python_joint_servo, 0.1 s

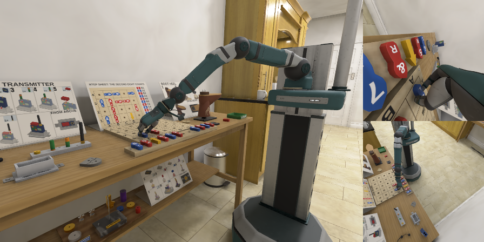R joints 35 69 63 -3 -48, 685 -458 15, 3 -57 -82, 100 2 3, 5, tips 15 32 124, 16 60 125, 7 45 63. Torso joints 672. Base. Camera 1166 223 250, -72 -66 -21, -68 74 1
arm.servo_j([0.613, 1.206, 1.108, -0.051, -0.830])
arm.gripper.move(0.005)
arm.move_thumb(0.015, 0.032, 0.124)
arm.move_index(0.016, 0.060, 0.125)
arm.move_middle(0.007, 0.045, 0.063)
torso.move(0.672)
base.move(0.000, 0.000, 0.000)

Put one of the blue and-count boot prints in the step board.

arm.servo_j([0.613, 1.204, 1.110, -0.050, -0.830])
arm.gripper.move(0.000)
arm.move_thumb(0.015, 0.034, 0.123)
arm.move_index(0.016, 0.058, 0.124)
